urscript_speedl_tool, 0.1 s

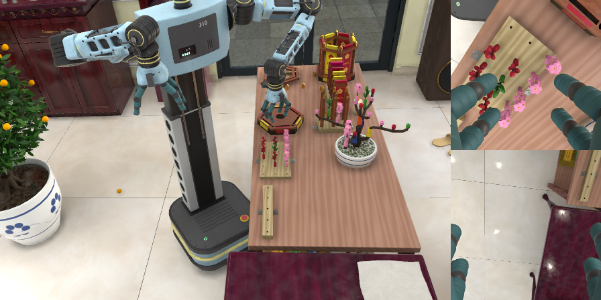R -248 627 970, 0 100 0, 100 0 4, 112, tips 19 -66 131, 19 66 131, -19 66 131, -19 -66 131. L 120 999 1398, 1 100 0, 84 -1 55, 50, tips 19 33 132, 19 -33 131, -19 -33 131, -19 33 131. Base. Camera 1197, -6 64 77, 100 9 0

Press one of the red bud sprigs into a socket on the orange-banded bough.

speedl(in_tool([-0.003, -0.003, 0.001, 0.00, 0.00, 0.00]), a=5) # right
rq_move(0) # right
set_thumb([0.000, 0.000, 0.000]) # right
set_index([0.000, 0.000, 0.000]) # right
set_middle([0.000, 0.000, 0.000]) # right
set_ring([0.000, 0.000, 0.000]) # right
speedl(in_tool([0.081, -0.116, 0.136, 0.09, 0.05, -0.35]), a=5) # left
rq_move(141) # left
set_thumb([0.000, 0.000, 0.000]) # left
set_index([0.000, 0.000, 0.000]) # left
set_middle([0.000, 0.000, 0.000]) # left
set_ring([0.000, 0.000, 0.000]) # left
set_base([0.000, 0.000, 0.00])
